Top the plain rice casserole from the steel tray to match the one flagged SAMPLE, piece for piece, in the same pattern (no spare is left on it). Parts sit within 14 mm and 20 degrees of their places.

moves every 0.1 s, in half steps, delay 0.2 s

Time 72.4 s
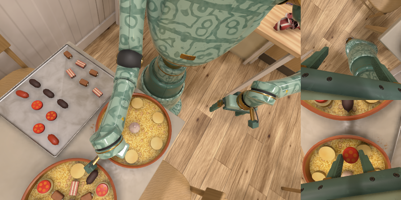C568 R490668261500600501409500541040e500624332 L605660300500600500401500512110e672605328

R565514473
R537512485
hold
hold
hold
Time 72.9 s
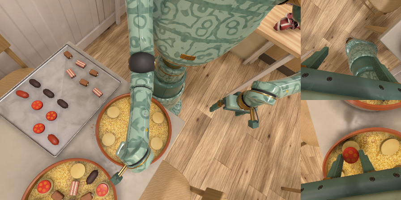C568 R507671254500600500409500541040e510618326 L606660300500600500401500512110e672605328

hold
hold
R500518500
R500534500
R500534500
R500524500
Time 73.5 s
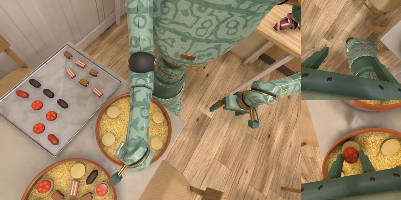C568 R506672254500600500409500541040e510618326 L605660300500600500401500512110e672605328

R500512500498500501500
hold
hold
R501500502500500500513
hold
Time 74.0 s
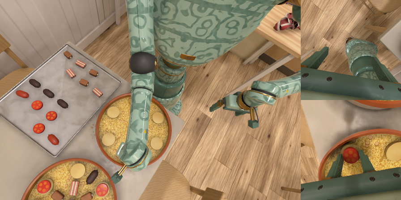C568 R506678254500600500409500541040e511618326 L605660300500600500401500512110e672605328

hold
hold
R500496500
R500486500
R492472502500502500500
R463466517500512500500
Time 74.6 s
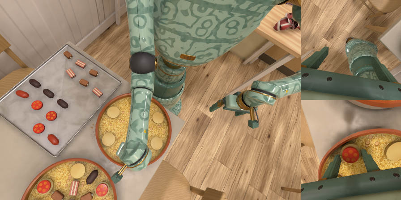C568 R506678254500600500409500541053e511618326 L605660300500600500401500512110e672605328

R431466535500524500500e464526527
R409476545500530500500e451530533
R400488548502532499500e449528534
R398498549502532499500
R398502549502532499500
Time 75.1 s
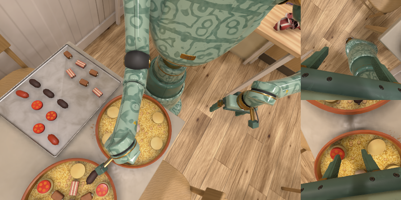C568 R494670260500600499416500554053e505623331 L605660300500600500401500512110e672604328

R398504549502532499500
R396506549500532500500
R398508549500532500500
R400510548500532500500e456506521
R401512548502532499500e456504519
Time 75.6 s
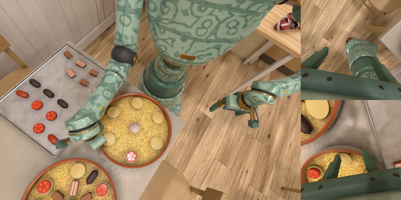C568 R465671274500600499437501578053e492628340 L605660300500600500401500512110e672605328

R400514548502532501500e458500514
R401516548501532502500
R401520548501530502500
R403526547500530500500
R407530544500532500500
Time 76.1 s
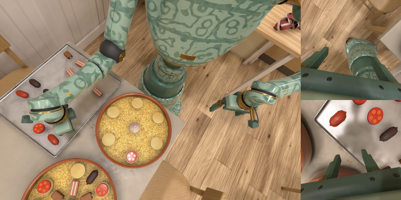C568 R441674286500600500460500592053e483629344 L605660300500600500401500512110e672604328

R421538536500532500500
R441542528501528502500
R469526515501518502500
R491510505
hold
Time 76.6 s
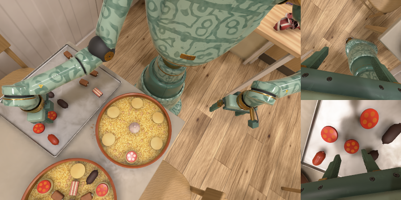C568 R418684297501600500488500599053e474625342 L605660300500600500401500512110e672604328

hold
hold
hold
R500514500
R501528498
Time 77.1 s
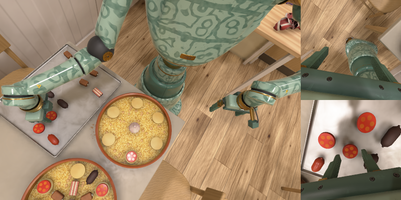C568 R418684297500600500490500599053e474625342 L605660300500600500401500512110e672604328

R501530498
R499522498499500502500
R500512500
hold
hold
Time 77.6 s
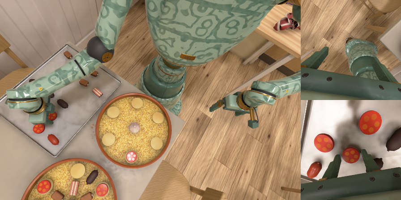C568 R418690296500600500490500599053e474625341 L605660300500600500401500512110e672604328

hold
R501500502500500500497
hold
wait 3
R500498500500500500497
hold
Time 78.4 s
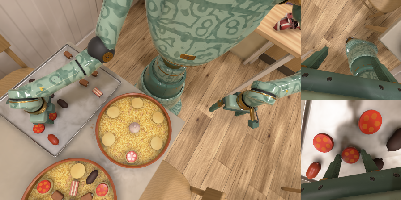C568 R418691296499600500490500599050e474625341 L605660300500600500401500512110e672604328

R500498500500500500497
hold
R500500500500500500497
hold
hold
hold
